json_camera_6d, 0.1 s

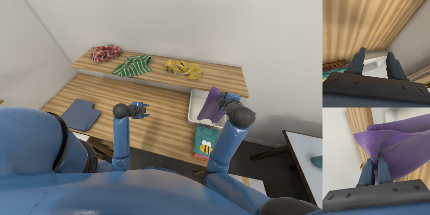R 333 -57 589, 21 -40 89, -12 89 43, 14. L -96 18 720, 42 1 91, -6 -100 3, 50. Base. Camera 1616, 0 -57 -82
{"right": {"position": [0.333, -0.057, 0.589], "rotation": [0.970, 0.200, -0.142, -0.121, 0.892, 0.435], "gripper": 0.014}, "left": {"position": [-0.096, 0.018, 0.720], "rotation": [-0.905, 0.064, 0.421, -0.055, -0.998, 0.032], "gripper": 0.050}, "base": [0.000, 0.000, 0.000]}

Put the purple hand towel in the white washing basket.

{"right": {"position": [0.337, -0.056, 0.590], "rotation": [0.969, 0.202, -0.140, -0.123, 0.893, 0.434], "gripper": 0.010}, "left": {"position": [-0.093, 0.018, 0.720], "rotation": [-0.906, 0.062, 0.418, -0.054, -0.998, 0.032], "gripper": 0.050}, "base": [0.000, -0.001, -0.001]}
